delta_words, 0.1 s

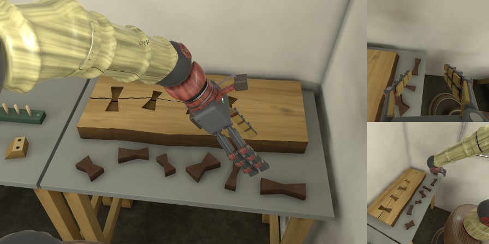R 141 614 497, 63 77 -9, -2 -10 -99, 95. Base. Camera 1692, -1 73 69, 100 2 0

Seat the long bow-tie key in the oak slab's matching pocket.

R right 43 down 26 away 19 tipaway 4 cw 3 tipleft 12 close 40 B500500500
